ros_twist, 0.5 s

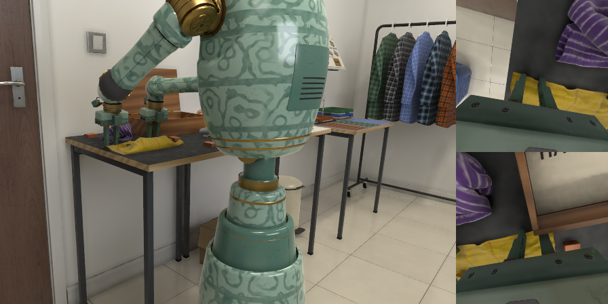R 575 -23 817, 13 1 -99, 2 -100 0, 26. L 572 171 816, 13 0 -99, 0 -100 0, 26. Base. Camera -626 868 1094, 64 -73 -22, -75 -66 4

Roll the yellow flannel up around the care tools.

right_twist: {linear: {x: 0.001, y: 0.000, z: -0.007}, angular: {x: 0.00, y: 0.00, z: 0.00}}
right_gripper: {position: 0.026}
left_twist: {linear: {x: 0.001, y: 0.000, z: -0.007}, angular: {x: 0.00, y: 0.00, z: 0.00}}
left_gripper: {position: 0.026}
cmd_vel: {linear: {x: 0.000, y: 0.000}, angular: {z: 0.000}}
